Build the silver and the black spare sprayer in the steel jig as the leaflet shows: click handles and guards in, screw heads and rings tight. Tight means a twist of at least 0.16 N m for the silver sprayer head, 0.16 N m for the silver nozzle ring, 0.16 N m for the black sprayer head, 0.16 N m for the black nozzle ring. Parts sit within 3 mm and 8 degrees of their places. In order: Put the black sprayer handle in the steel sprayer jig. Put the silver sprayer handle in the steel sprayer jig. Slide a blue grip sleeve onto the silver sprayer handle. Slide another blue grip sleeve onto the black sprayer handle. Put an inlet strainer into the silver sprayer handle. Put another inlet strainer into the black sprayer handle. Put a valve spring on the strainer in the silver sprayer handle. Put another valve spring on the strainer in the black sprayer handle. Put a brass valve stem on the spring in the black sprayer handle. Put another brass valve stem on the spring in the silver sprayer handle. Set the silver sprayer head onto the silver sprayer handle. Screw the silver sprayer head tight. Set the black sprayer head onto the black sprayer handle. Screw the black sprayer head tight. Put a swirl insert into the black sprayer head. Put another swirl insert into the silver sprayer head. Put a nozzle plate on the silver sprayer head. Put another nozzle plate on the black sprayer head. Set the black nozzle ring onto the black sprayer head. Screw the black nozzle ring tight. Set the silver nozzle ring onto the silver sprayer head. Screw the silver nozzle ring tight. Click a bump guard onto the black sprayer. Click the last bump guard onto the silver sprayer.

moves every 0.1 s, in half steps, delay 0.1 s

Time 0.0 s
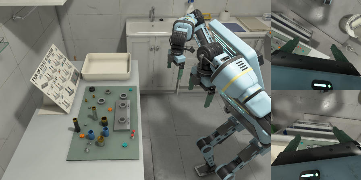C540 R554669491499600499536500407110e588617561 L566646414499600500535501406110e611621358

hold
R500496500 L500496500e494504500
R501484501e507482499 L501484501e483508499
R503468500e510464499 L501468501e477504502
R501456499e511454498 L503456500499500501500e481490506
R500448500e510452496 L503446500e494472511
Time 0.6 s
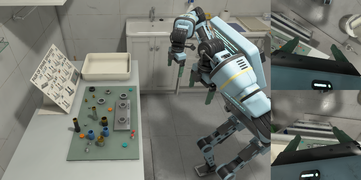C540 R554664491499600499536500407110e589613560 L566641415499600500535501406110e608622359

R499452501500500500500e509456498 L501452501e502462509
R500454500e509456498 L499454501e507458507
R500462500e507458499 L499462499e506460503
R500460500e507458499 L500460500e507460502
R500460500e504458499 L500460500e507460502
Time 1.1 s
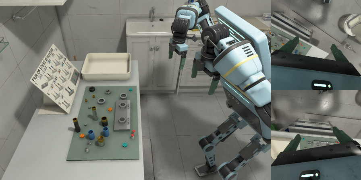C540 R554652491499600499536500407110e591601559 L566628415499600500535500406110e608612361

R500458500e506456497 L500458500e507458505
R500460500e506456497 L499462499e506460503
R500462500e504456499 L499462499e506462503
R499468499e501456499 L497470500e504464499
R497482500e499466499 L497482500501500499500e503474497
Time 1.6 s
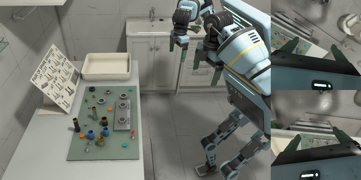C540 R554641491499600499536500407110e593589558 L566617414498600500535500406110e609601362

R497498500 L497498500
hold
L500500500
hold
hold
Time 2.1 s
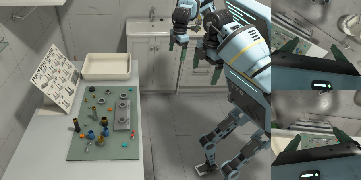C540 R554640491499600499536500407110e592585558 L565617414499600500535501406110e609598362

B501500502
B504498509
B509496522
B515494535
B520492547
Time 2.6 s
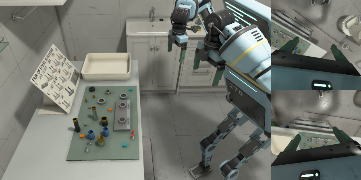C540 R550640487499600499540500408110e587585556 L565616411499600500539501408110e610598360

B525491557
B528490565
B530489571
B532488575
B533488576
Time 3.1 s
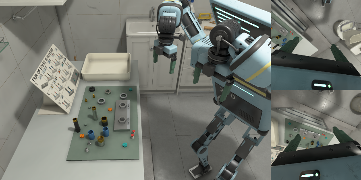C540 R531640458500600499560500420110e553584536 L563617387499600500560501420110e619598350

B533488576
B531489573
B529490567
R503498500 B525491560
B521492551
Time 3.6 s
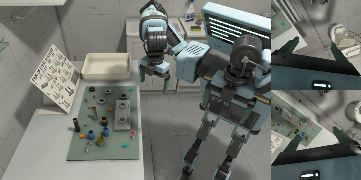C540 R518640420500600499580500440110e518584501 L568617361499600500579501439110e632598340

B517493540
B512495528
B506497514
hold
hold
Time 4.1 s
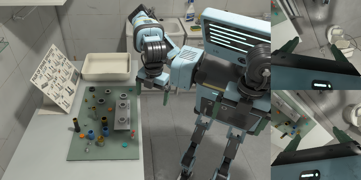C540 R515640404500600499586500449110e505584481 L572617351499600500585501448110e639598336

hold
hold
hold
R499500499
R492502497500502497500
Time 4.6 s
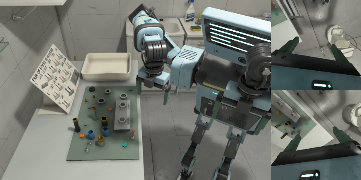C540 R516640405500600499586500449110e505584481 L572617351499600500585501448110e639598337

R478506488499504493500
R458514478496508490500e488510490
R439522472496510487500e484512485
R421532470495514486500e480518481
R402542473495518486500e473524479
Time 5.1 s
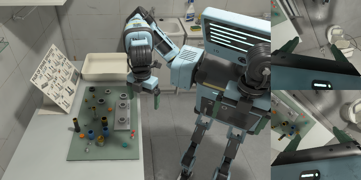C540 R505643399509600496582491443110e502587479 L572616351499600500585501448110e639598337

R382554481495520488500e470528479
R366566493496522493500e471530478
R354580509497524497500e470536479
R349584530500524500500e471538483
R348586550501524504500e472538485
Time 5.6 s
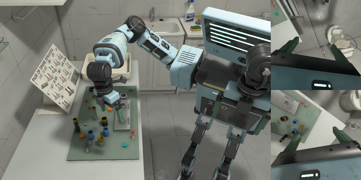C540 R475658397516598491569482430110e494595473 L572617351499600500585501448110e639598336

R354586566505522509500e477536486
R366578579508520512500e479534489
R380566586511518515500e482532492
R400554584511514515500e486526494
R422542575509510513500e489520497
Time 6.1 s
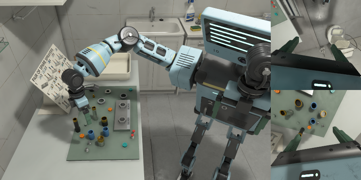C540 R438679415508599494555490417110e487605469 L572617351499600500585501448110e639598336

R442528561509506510500e493516498
R461516541507504507500e496510498
R484508518
R496502504
R500500500501500501500
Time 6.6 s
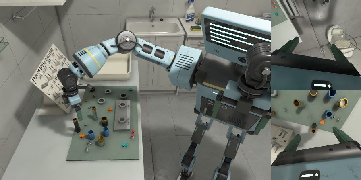C540 R424687429501600500551499414110e485609468 L572616351499600500585501448110e639598337

hold
hold
hold
R494510500500500500460
R489520502500500500460
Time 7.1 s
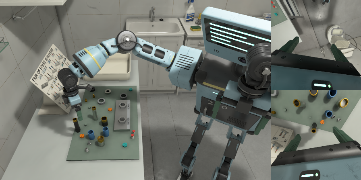C540 R424687429500600500551500414108e485609468 L572616351499600500585501448110e639598336

R481530503500500500460
R480534502499498501460
R481536503499498501471
R486534502
R490526501
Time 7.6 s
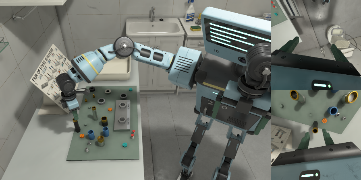C540 R419695429500600500551500414044e483615466 L572616351499600500585501448110e639598336

R494514500
R497506500
hold
hold
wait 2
R501510501500500497500
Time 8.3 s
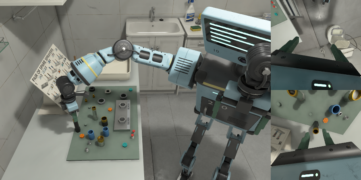C540 R418698429499600500551500414044e482618465 L572616351499600500585501448110e639598336

R501524501
R500540500
R499548499
R499550501
R500546500
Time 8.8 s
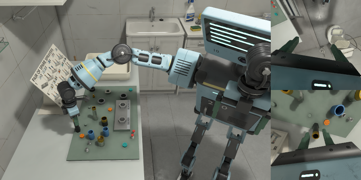C540 R418707429501600500551499414044e480622463 L572617351499600500585501448110e639598336

R501534501
R500520500
R500508500
R500502500
R500500500500498500467
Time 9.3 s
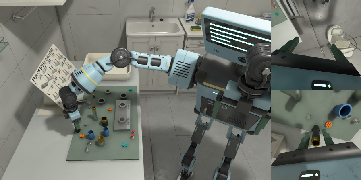C540 R418713430501600500551499414044e479626462 L572616351499600500585501448110e639598336

hold
hold
hold
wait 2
R500490500
R500478500500498500500
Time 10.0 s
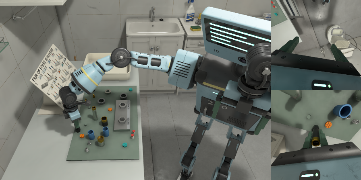C540 R418713430501600500552499415022e479626462 L572616351499600500585501448110e639598336

R501466501500496500500
R504456502500494500500
R511436506500492500500
R518424513500490500500
R522434518500490500500
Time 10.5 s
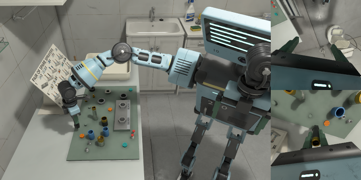C540 R419705430501600499555499416022e481620467 L572617351499600500585501448110e639598336

R525454521501492499500
R525468518501494499500
R525474518500494500500
R541470530500492500500e523466549
R558468545500490500500e535458565
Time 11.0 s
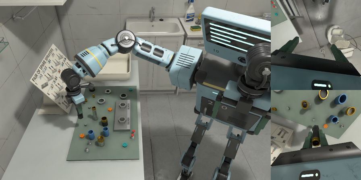C540 R425691434500600500561500421022e485612478 L572617351499600500585501448110e639598336

R571472554500488500500e543458577
R580482560500488497500e549460577
R582492563500486497500e554460570
R584504564501486499500e560462562
R585512563501486499500e561464555
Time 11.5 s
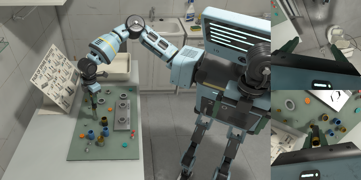C540 R445685449500600499570499429022e497601497 L572616351499600500585501448110e639598336

R585518563501486499500e560468548
R582526563500486500500e558472542
R581534561501486499500e552476536
R571538554501488499500e541484527
R559540544501488499500e530490518
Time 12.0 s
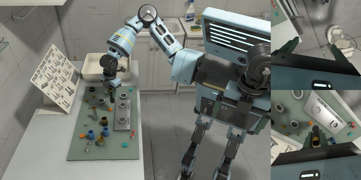C540 R467691465500600499579499439022e513593510 L572616351499600500585501448110e639598337

R541534530500490500500e517496509
R523526519500494500500
R512522510
R508520506500498500500
R504512504500498500500
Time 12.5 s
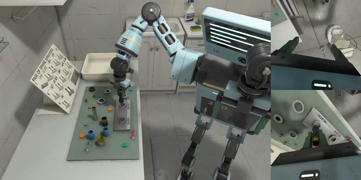C540 R477700473500600499583499445022e517592512 L572616351499600500585501448110e639598337

R501504501
hold
hold
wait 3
R501502499
R503506494
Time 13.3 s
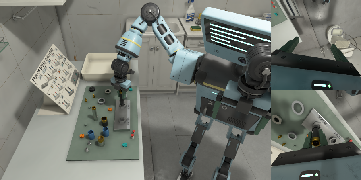C540 R478702473500600499584499445022e517592512 L572616351499600500585501448110e639598337

R505512493500502497500
R504512496
R503510500
R500506500
R499504499
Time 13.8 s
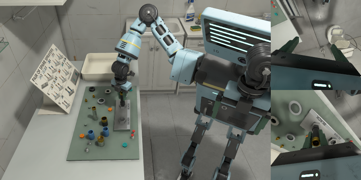C540 R479704472502600499583498445022e514593512 L572617351499600500585501448110e639598337

hold
R501500499
R504500502
R501500504
R497500503
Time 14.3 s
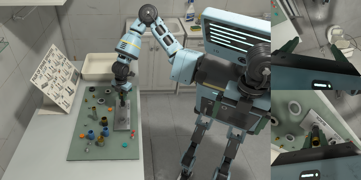C540 R479705472502600499583498445022e514593511 L572616351499600500585501448110e639598337

R497502500
R500502497
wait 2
R500500500
hold
R500502500
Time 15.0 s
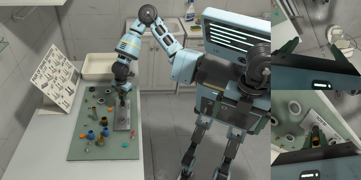C540 R479705472502600499583498445022e514594511 L572616351499600500585501448110e639598337

R500510500
R500518500
R500524500
R501524501
R501524501
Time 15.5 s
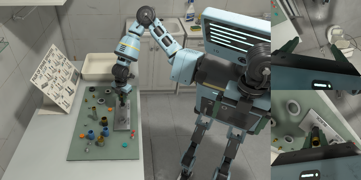C540 R479708472502600499583498445022e511595511 L572616351499600500585501448110e639598337

R499528501
R500530500
hold
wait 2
R499518501
R500510500
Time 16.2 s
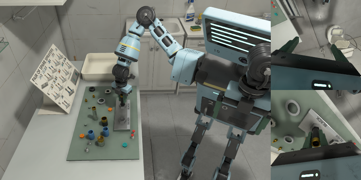C540 R479709472501600499583499444022e511595510 L573617351499600500585501448110e639598336

R500502500
R500496500
R500494500
hold
hold
R500494500501498499521
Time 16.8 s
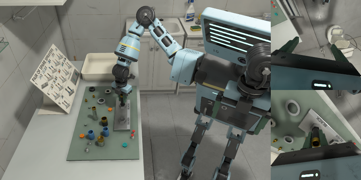C540 R479709472501600499583498444022e511595510 L572616351499600500585501448110e639598337

hold
hold
hold
hold
R500502500
